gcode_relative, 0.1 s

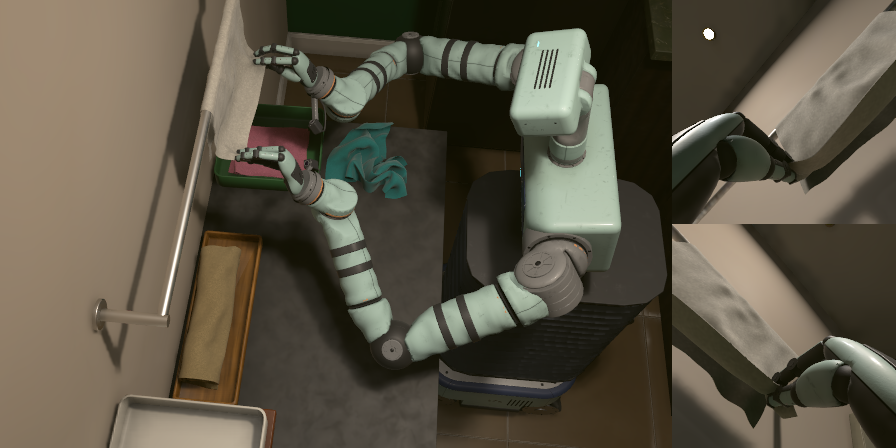R 655 -105 368, 99 0 12, -12 0 99, 0, tips 12 37 105, 20 42 105, 2 42 107. L 654 107 366, 99 0 13, 13 0 -99, 0, tips 8 -39 104, 15 -45 106, 2 -45 107. Base. Camera 444 802 1471, 3 -46 -89, -100 -9 2

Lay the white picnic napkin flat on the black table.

T1 G91 G1 X-3.7 Y-0.8 Z1.9 A0.1 B3.1 C0.0 S0.0
T2 G91 G1 X-5.4 Y-0.5 Z3.6 A0.3 B3.3 C0.0 S0.0
